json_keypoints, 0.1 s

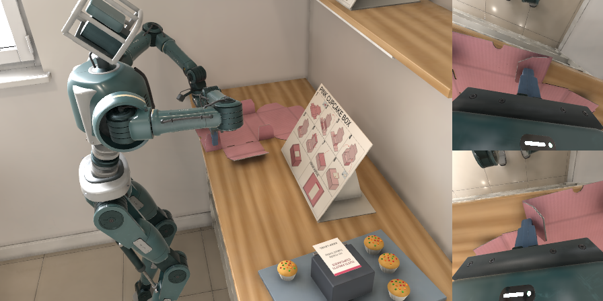R 374 16 40, -1 6 -100, 2 100 6, 0. L 374 200 36, 1 -6 -100, 1 100 -6, 0. Base. Camera 36 -1446 984, 21 81 -55, 95 -29 -7
{"right": {"points": [374.8, 9.7, 160.2, 373.8, 6.5, 39.8, 374.1, 26.5, 40.9]}, "left": {"points": [373.0, 207.4, 155.8, 374.0, 209.7, 35.5, 373.7, 189.8, 36.7]}, "base": [0.0, 0.0, 0.000]}

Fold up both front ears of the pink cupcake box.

{"right": {"points": [375.4, 21.4, 135.3, 374.4, 16.0, 15.0, 374.7, 36.2, 15.8]}, "left": {"points": [375.1, 194.4, 135.0, 375.7, 199.7, 14.7, 375.4, 179.7, 15.5]}, "base": [0.1, 0.1, 0.000]}
